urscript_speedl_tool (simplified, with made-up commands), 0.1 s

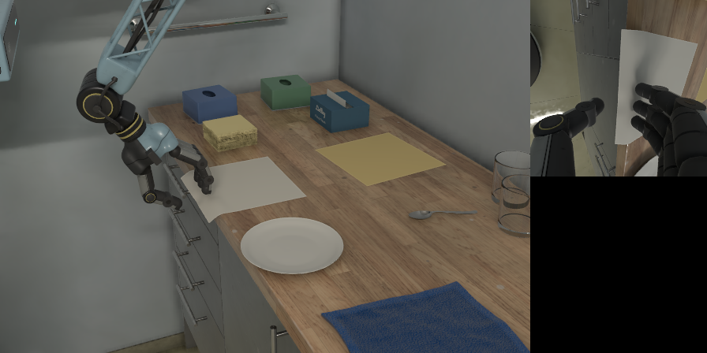R -179 626 1188, 50 85 19, 78 -53 32, 46, tips 0 -35 175, 30 34 178, 0 34 178, -30 33 178. Camera 638, -1 45 89, 100 2 0

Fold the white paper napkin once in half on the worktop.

speedl(in_tool([0.003, -0.011, 0.032, -0.69, 0.06, -0.06]), a=5)
rq_move(178)
set_thumb([0.000, 0.000, 0.000])
set_index([0.000, 0.000, 0.000])
set_middle([0.000, 0.000, 0.000])
set_ring([0.000, 0.000, 0.000])
